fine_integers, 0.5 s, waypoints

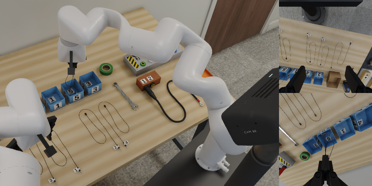R 642 -91 187, 7 -7 -100, 65 76 0, 0. L 421 232 230, 0 0 -100, 0 100 0, 89. Camera -112 459 1193, 38 -50 -78, -71 -70 11
64164,-9079,18734,10526,28604,-554,0,42127,23221,23044,13,31412,2,8900

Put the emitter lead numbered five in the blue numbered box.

63995,-8481,9932,18288,25504,-55,406,42132,23218,23039,14,31417,1,8900
